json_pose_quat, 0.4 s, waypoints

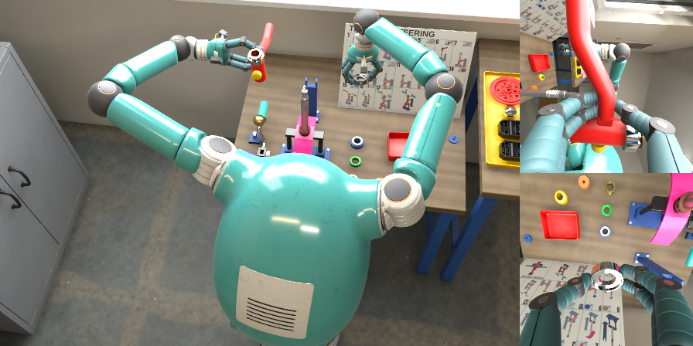R 591 -47 270, 0 -1 -100, -27 96 -1, 39, tips 0 -29 146, 12 27 146, -12 28 146. L 458 231 444, 14 -99 0, 0 0 100, 19, tips 0 17 144, 12 -19 146, -12 -18 146. Base. Camera -630 -194 1704, 48 21 -85, 29 -95 -7
{"right": {"position": [0.591, -0.047, 0.270], "rotation": [0.001, 0.138, -0.990, 0.004], "gripper": 0.039, "thumb": [0.000, -0.029, 0.146], "index": [0.012, 0.027, 0.146], "middle": [-0.012, 0.028, 0.146]}, "left": {"position": [0.458, 0.231, 0.444], "rotation": [0.705, 0.706, 0.048, 0.050], "gripper": 0.019, "thumb": [0.000, 0.017, 0.144], "index": [0.012, -0.019, 0.146], "middle": [-0.012, -0.018, 0.146]}, "base": [0.000, 0.000, 0.000]}

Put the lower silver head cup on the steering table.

{"right": {"position": [0.599, -0.055, 0.118], "rotation": [-0.001, 0.138, -0.990, 0.004], "gripper": 0.024, "thumb": [0.000, -0.018, 0.143], "index": [0.012, 0.020, 0.145], "middle": [-0.012, 0.020, 0.145]}, "left": {"position": [0.458, 0.231, 0.445], "gripper": 0.004, "thumb": [0.000, -0.007, 0.133], "index": [0.012, 0.004, 0.136], "middle": [-0.012, 0.003, 0.137]}}
